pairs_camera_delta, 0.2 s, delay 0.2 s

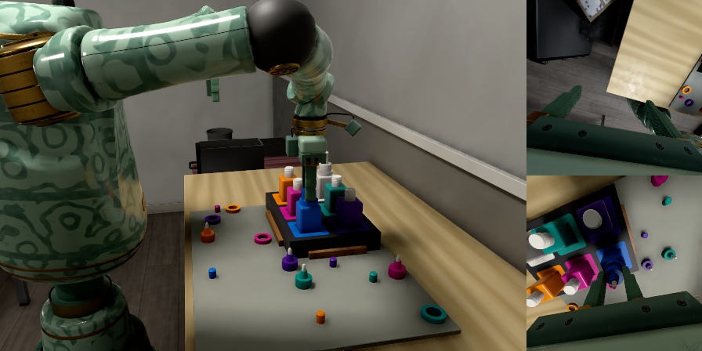R 92 31 873, 2 95 32, 5 32 -95, 29. L -155 -247 1319, 3 94 33, 24 31 -92, 110. Base. Camera 449, -2 -94 -33

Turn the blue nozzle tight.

R: position x=-1 y=+1 z=+0 rotation rx=+1.0 ry=+46.8 rz=+16.3 grip=-15 | L: position x=+0 y=+0 z=+0
